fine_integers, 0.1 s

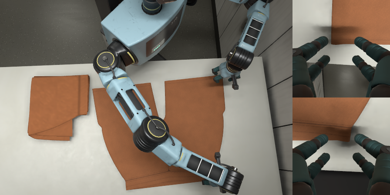R 624 -246 105, 0 0 -100, 65 76 0, 41, tips 19 -28 131, 19 29 131, -19 29 131, -19 -29 131. L 390 112 106, 0 0 -100, -65 -76 0, 40, tips 19 28 131, 19 -28 131, -19 -28 131, -19 28 131. Base. Camera 366 -366 1188, -15 16 -98, 74 67 0
62388,-24644,10537,-10944,-29406,44,4071,1857,-2819,13112,1857,2872,13144,-1857,2872,13144,-1857,-2871,13143,39042,11173,10567,-29416,10943,3,4034,1857,2823,13061,1857,-2831,13140,-1857,-2831,13140,-1857,2829,13141,0,0,0

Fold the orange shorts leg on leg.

62333,-24712,7050,-10943,-29415,38,4082,1857,-2839,13115,1857,2863,13150,-1857,2863,13150,-1857,-2862,13149,38846,11171,7001,-29422,10938,-12,4078,1857,2833,13032,1857,-2868,13146,-1857,-2868,13146,-1857,2865,13146,-2,8,0
